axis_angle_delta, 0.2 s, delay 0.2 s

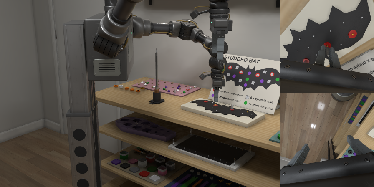R 477 -416 450, 0 0 -100, 0 100 0, 110. L 583 241 66, 0 0 -100, 7 100 0, 13. Base. Camera 286 -1647 679, -6 95 -29, 100 6 -2

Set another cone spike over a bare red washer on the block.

right position: 0.0 0.0 0.0
left position: 0.0 0.0 -1.7; gripper: 0.0
